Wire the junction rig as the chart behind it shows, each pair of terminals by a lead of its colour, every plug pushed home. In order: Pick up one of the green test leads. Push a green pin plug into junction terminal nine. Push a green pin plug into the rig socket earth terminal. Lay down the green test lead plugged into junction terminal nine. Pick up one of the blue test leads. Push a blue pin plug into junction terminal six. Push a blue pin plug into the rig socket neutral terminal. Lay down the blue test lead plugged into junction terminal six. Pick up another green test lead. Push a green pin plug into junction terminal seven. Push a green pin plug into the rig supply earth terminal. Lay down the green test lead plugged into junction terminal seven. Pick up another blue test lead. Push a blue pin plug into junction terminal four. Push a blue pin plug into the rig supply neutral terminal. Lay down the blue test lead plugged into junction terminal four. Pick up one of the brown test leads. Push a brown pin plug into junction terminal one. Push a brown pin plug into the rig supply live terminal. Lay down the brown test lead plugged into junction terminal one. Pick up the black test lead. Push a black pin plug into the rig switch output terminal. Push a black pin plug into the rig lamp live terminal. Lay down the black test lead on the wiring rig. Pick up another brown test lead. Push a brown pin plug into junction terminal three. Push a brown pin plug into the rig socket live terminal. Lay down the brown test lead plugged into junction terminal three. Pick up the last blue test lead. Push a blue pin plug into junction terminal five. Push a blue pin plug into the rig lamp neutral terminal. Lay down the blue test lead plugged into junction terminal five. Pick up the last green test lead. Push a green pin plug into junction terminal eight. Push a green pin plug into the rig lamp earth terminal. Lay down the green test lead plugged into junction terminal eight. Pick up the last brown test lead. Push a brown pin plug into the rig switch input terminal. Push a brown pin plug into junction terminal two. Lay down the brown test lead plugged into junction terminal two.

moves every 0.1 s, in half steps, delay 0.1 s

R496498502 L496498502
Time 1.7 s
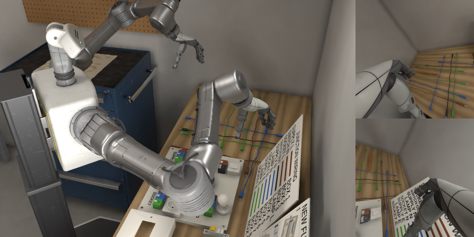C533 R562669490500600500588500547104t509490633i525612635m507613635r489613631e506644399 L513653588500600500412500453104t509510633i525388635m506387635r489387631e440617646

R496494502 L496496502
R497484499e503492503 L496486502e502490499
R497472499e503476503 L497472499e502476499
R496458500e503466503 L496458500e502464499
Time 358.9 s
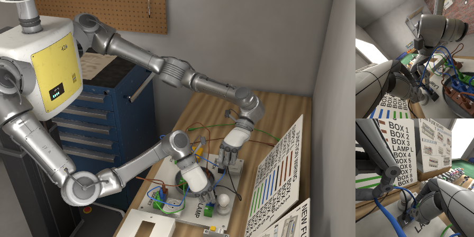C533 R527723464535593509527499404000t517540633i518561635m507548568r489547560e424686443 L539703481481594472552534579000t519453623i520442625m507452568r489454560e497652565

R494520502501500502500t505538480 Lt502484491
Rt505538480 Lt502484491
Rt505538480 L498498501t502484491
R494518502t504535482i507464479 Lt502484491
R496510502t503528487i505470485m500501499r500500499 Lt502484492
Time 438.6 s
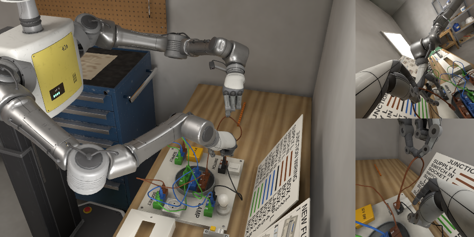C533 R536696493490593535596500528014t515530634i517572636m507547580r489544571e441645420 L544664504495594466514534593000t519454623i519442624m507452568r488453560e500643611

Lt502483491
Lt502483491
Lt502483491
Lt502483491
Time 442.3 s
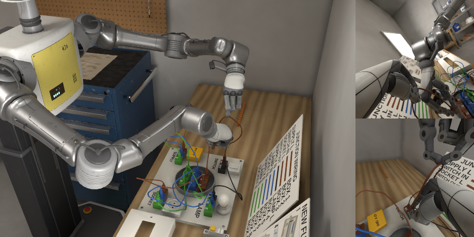C533 R533696506485592537596504528000t517538634i518559635m507548575r489544566e445647427 L544664504495594466514534593000t519454623i519442624m507452568r488453560e500643611

R497496497t504535483i507464479m500500497r500501497 L496498500t502483491
R491494489499504498500t504535483m500500497r500501497 L491502499t502483491
R482490477499508498500t504535483m500500497r500501497e485498476 L484508498t502483491
R472486464498512496500t504535483m500500497 L474514496t502483492
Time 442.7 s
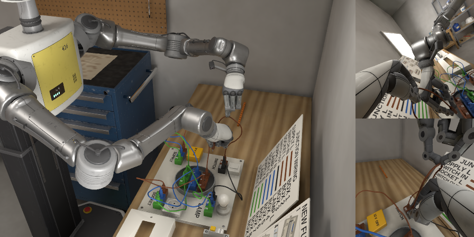C533 R532696505486592537596504527000t517538634i518559635m507548571r489545563e443647424 L543664504495594466514534593000t519454623i519442624m507452568r488453560e499644611

R467484453498514496500t504535483m500500497r500501498 L470520495t502483492
R464492450498516494500t504535483m500501498r500501499 L470530495t502483491
R467506453498516494500t504535483 L471544499t502483491
R475530467498516496500t504535483 L479568511t502483491
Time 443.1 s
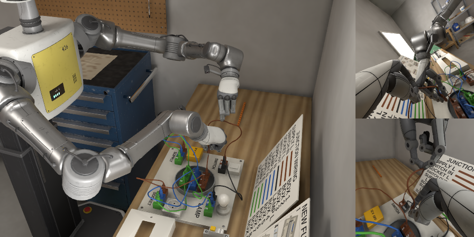C533 R526694496494593536599501516000t517538634i518559635m507548568r489546560e434650415 L538670503495594466514534593000t519454623i519442624m507452568r488453560e497648614

R486548482498514496500t504535483 L488586527t502483491
R493560494498512496500t504535483 L495592535t502483491
R496560500498510496500t504535483 L499586533t502483491e478534514
R496554500499508498500t504535483 L498570520t502483491
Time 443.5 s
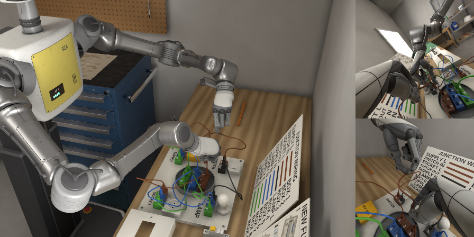C533 R525704492499593536600498506000t517538634i518559635m507549568r489546560e429660417 L536687508495594466514534593000t519454623i519442624m507452568r488453560e491657618

R496544500499506498500t504535483 L497550508t502483491
R496530500499504498500t504535483 L497530499t502483491
R497518499499504498500t504535483 L497516499t502483491
Rt504535483 L497506499t502483491
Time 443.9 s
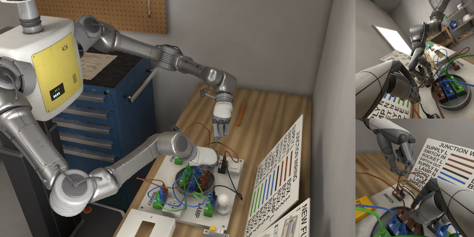C533 R524713492502594535600497503000t517538634i518559635m507549568r489546560e427666419 L536697510495594466514534593000t519454623i519442624m507452568r488453560e490660618

Rt504535483 Lt502483491
Rt504535483 Lt502483491
Rt504535483 Lt502483491
R498500501t504535483 Lt502483491
R496508502t504535483 Lt502483491
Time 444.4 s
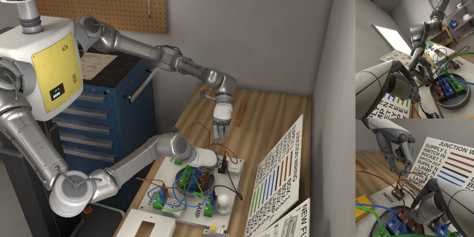C533 R524713492502594535600497502000t517538634i518559635m507549568r489546560e427666419 L536698510495594466514534593000t519454623i519442624m507452568r488453560e490660618

R496516500t504535483 Lt502483491
R497520499t504535483e500504504 Lt502483491
R497518499t504535483 Lt502483491
R498516501t504535483 Lt502483491
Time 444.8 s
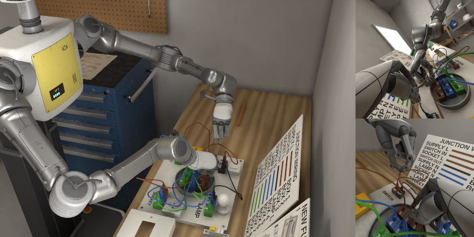C533 R524717492502594535600497502000t517538634i518559635m507549568r489546560e426667420 L536698510495594466514534593000t519454623i519442624m507452568r488453560e490660618

R496516500t504535483 Lt502483491
R497512499t504535483 Lt502483491
R497508499t504535483 Lt502483491
Rt504535483 Lt502483491
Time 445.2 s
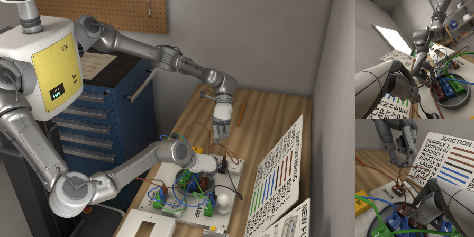C533 R524720492502594535600497502000t517538634i518559635m507549568r489546560e426669421 L536698510495594466514534593000t519454623i519442624m507452568r488453560e490660618

Rt504535483 Lt502483491
Rt504535483 Lt502483491
Rt504535483 Lt502483491
R497504499t505537482i508462477 Lt502483491
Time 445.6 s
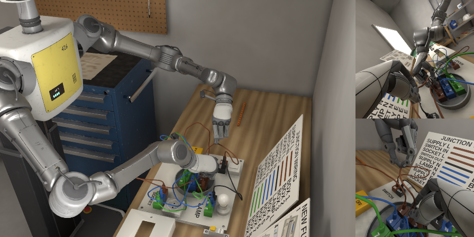C533 R524720492502594535600497502000t517538634i518559635m507549568r489546560e426669421 L536698510495594466514534593000t519454623i519442624m507452568r488453560e490660618

R496510500t505538480i508461475 Lt502483491
R494516501t505538480 Lt502483491
R493520499t505538480 Lt502483491
R495520498t505538480 Lt502483491
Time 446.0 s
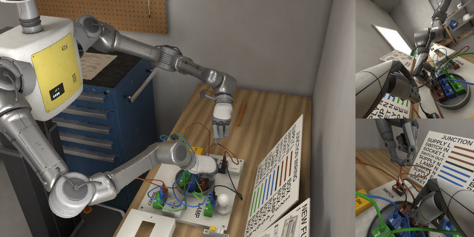C533 R524721492503594535600496502000t517539633i518559635m507549568r489546560e425670421 L536698510495594466514534593000t519454623i519442624m507452568r488453560e490660618

R493524499t505538480 Lt502483491
R493528499t505537481 Lt502483491
Rt505538480 Lt502483491
Rt505539480i508459475 Lt502483491
